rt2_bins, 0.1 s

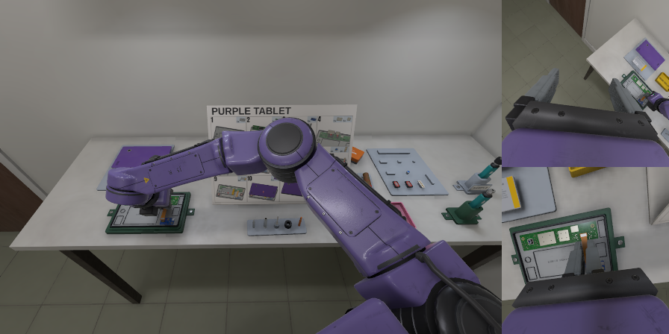R 583 25 44, 37 -18 -91, -43 -90 0, 10. L 460 410 353, 62 16 -77, 24 -97 0, 94. Base. Head -26 46. Camera 123 -35 601, 63 -30 -72, -43 -90 0

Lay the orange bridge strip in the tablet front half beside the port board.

0 127 128 126 128 128 130 233 128 128 128 128 128 128 0 128 128 128 128 128
